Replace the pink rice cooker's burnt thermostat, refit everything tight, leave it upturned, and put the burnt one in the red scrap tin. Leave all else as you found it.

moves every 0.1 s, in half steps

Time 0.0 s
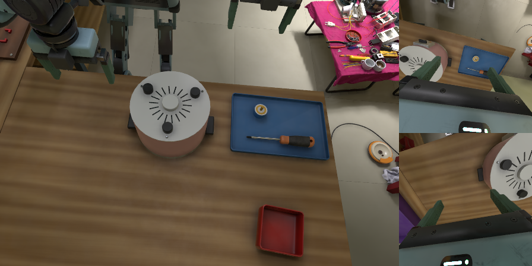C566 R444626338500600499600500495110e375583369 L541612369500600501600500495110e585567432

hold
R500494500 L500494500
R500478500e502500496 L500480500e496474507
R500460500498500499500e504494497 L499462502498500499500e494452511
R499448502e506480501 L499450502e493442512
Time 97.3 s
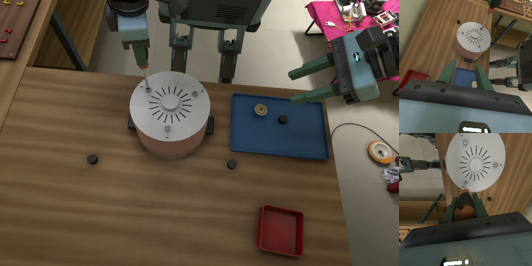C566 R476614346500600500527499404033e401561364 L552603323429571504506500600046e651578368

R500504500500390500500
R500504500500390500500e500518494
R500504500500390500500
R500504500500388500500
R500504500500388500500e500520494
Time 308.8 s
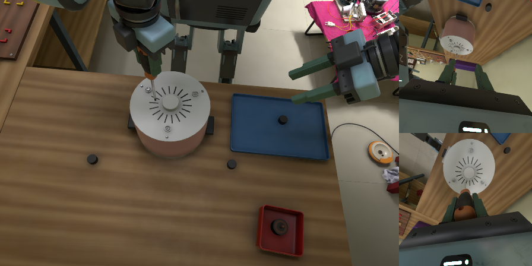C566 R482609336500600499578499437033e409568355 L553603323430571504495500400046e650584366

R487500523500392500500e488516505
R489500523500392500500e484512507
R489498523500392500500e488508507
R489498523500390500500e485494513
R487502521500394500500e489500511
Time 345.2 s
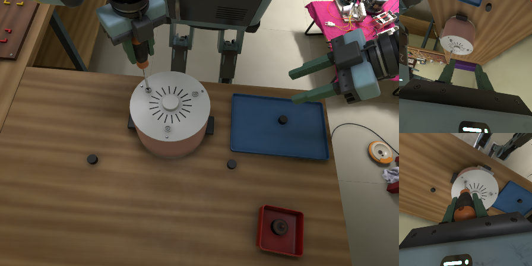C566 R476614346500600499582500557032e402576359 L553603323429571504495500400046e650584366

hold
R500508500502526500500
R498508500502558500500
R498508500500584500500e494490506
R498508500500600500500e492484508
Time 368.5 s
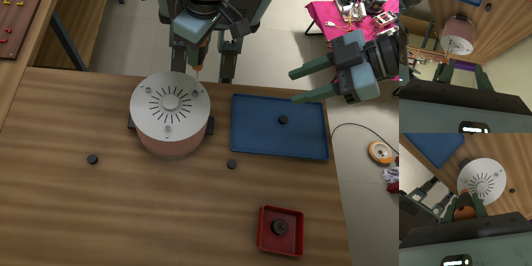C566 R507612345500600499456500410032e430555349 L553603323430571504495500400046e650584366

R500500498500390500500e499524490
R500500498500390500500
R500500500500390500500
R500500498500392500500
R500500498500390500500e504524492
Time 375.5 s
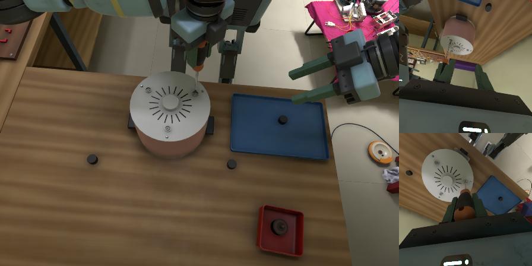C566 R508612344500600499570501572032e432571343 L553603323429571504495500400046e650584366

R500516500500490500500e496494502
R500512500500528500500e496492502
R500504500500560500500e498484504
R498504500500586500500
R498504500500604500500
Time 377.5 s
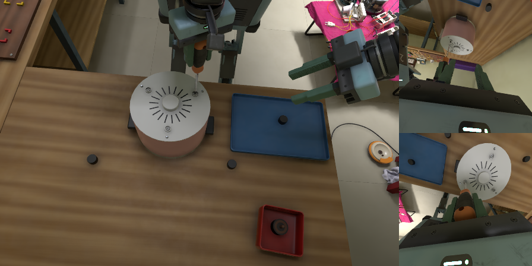C566 R507614345500600499406500466032e431548352 L553603323429571504495500400046e650584366

R502504500500610500500e511464517
R502504500500608500500
R502506500500606500500
R502506500500594500500
R502504500500576500500
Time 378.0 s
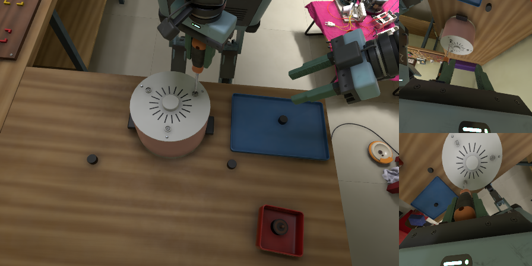C566 R508614345500600499418501558032e434539356 L553603323429571504495500400046e650584366

R500504500500544500500
R500504500500516500500
hold
hold
R500496500
R500486500500494500500
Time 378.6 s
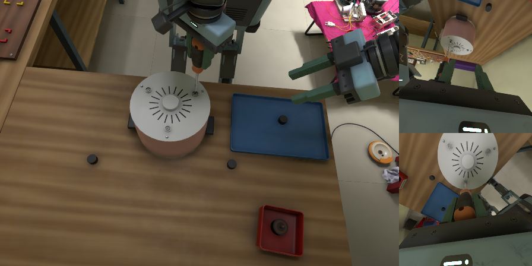C566 R508614345500600499427501568032e435537357 L553603323429571504495500400046e650584366

R500486500500468500500e496500500
R500494500500440500500e494514492
R500500500500414500500
R498500500500398500500
R498498502500392500500e489528485
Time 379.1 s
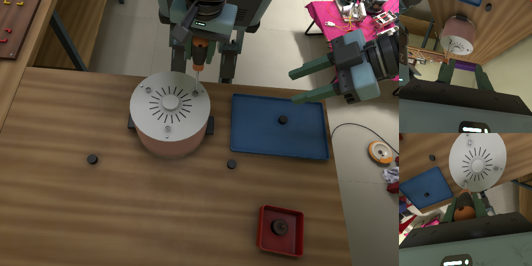C566 R507612345500600499401500513032e433543355 L553603323429571504495500400046e650584366

R498500502500392500500
R498500500500392500500
R498502500500392500500
R498500498500392500500e497530486
R498500498500390500500
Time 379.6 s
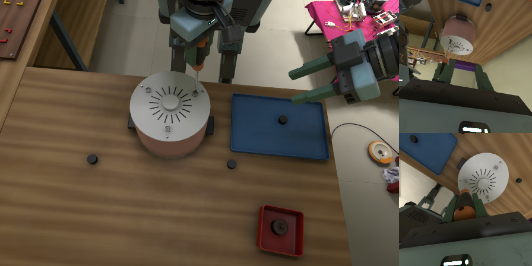C566 R507612345500600499438500421032e430552350 L553603323430571504495500400046e650584366

R500500498500390500500
R500500500500390500500e497530488
R500500498500390500500
R500500498500392500500e501524490
R500498498500392500500
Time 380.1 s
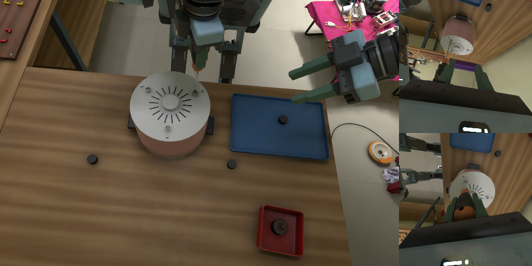C566 R507612345500600500537500407032e430560347 L553603323429571504495500400046e650584366

R500500498500390500500
R502502500500392500500e505528490
R502500498498392500500
R502500500500392500500e504518494
R502498500500390500500
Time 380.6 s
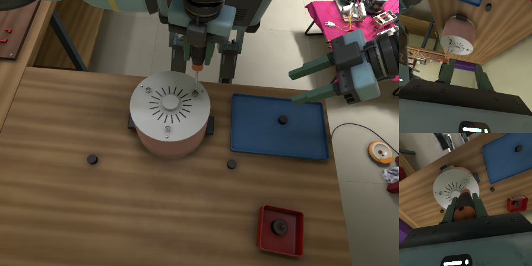C566 R507612344500600500599500485032e431567345 L553603323429571504495500400046e650584366

R502500500500390500500
R502502500500394500500
R502500500500406500500e506514496
R500500500498428500500
R500508500498458500500
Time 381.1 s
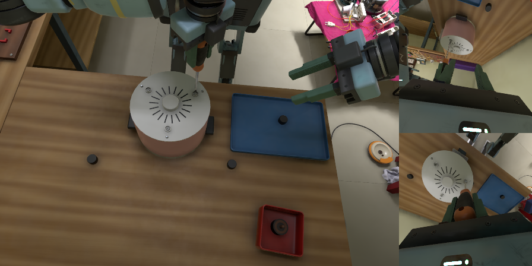C566 R508612344500600499572500569032e432572343 L553603323429571504495500400046e650584366

R500518502
hold
R500504500
hold
hold
R500504498500530500500
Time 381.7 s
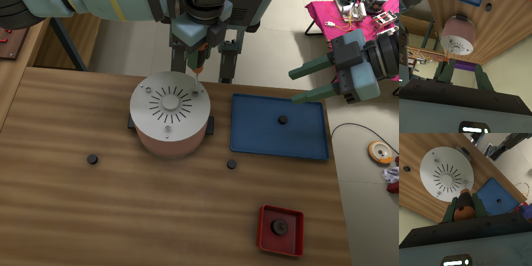C566 R508614344500600499570501572032e432573343 L553603323429571504495500400046e650584366

R500504498500564500500
R498504500500588500500
R498504500500602500500e492478506
R498504500500608500500
R498504500500612500500
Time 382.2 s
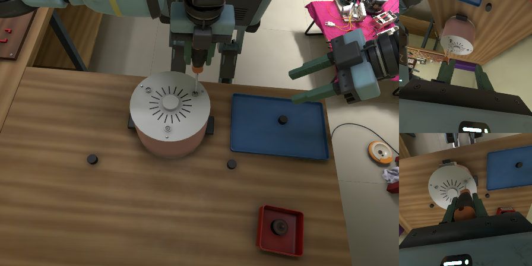C566 R507614344500600499600500491032e431569344 L553603323429571504495500400046e650584366

R498504500500612500500
R498504500500610500500e496478506
R498504502500610500500
R498504502500612500500
R498504502500612500500e495470510
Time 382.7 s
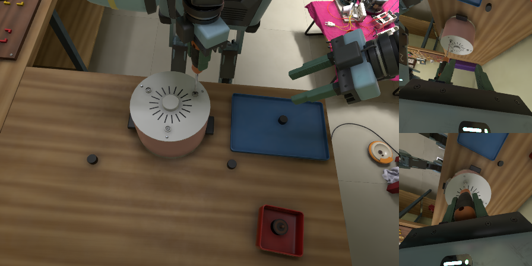C566 R507614345500600499542499409032e430563346 L553603323429571504495500400046e650584366

R500504502500612500500
R500504502500610500500
R500504502500610500500
R500504502500610500500e501474510
R502504502500610500500
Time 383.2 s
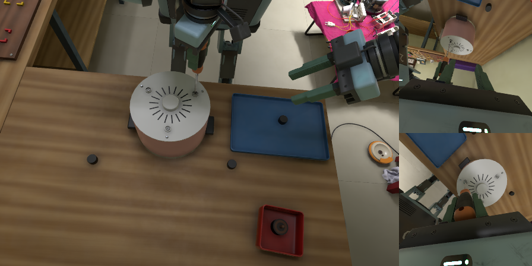C566 R507614345500600499443499418032e430556348 L553603323430571504495500400046e650584366

R502504502500610500500e505470512
R502504502500612500500
R502504500500610500500
R502504500500610500500e509468513
R502504500500610500500
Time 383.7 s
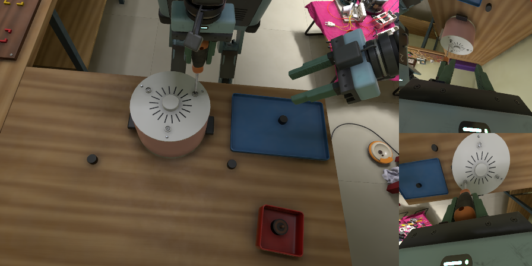C566 R507614345500600499400500509032e432547352 L552603323429571504495500400046e650584366

R502504500500608500500
R502504498500594500500e509470515
R500504498500574500500
R500504500500542500500
hold
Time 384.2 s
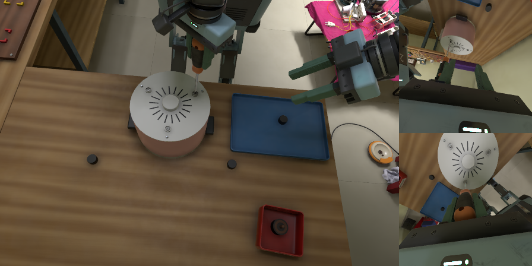C566 R508614345500600499426500568032e434541355 L553603323429571504495500400046e650584366

hold
R500496500
R500488500500494500500
R500486500500470500500
R500494500500440500500
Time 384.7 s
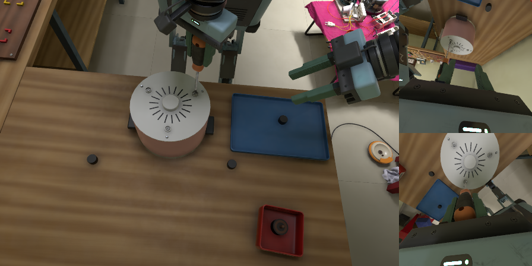C566 R508612345500600499416500555032e434541355 L553603323429571504495500400046e650584366

R498500500500416500500
R498500500500400500500e491530485
R498500500500394500500
R498500502500390500500
R498500500500392500500e493530486
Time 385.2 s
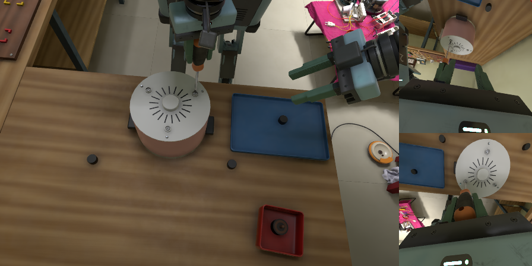C566 R507612345500600499408500462032e431550351 L553603323430571504495500400046e650584366

R498500500500392500500
R500500500500392500500
R500500498500390500500e497530488
R498500498500390500500
R498500498500392500500e499526490
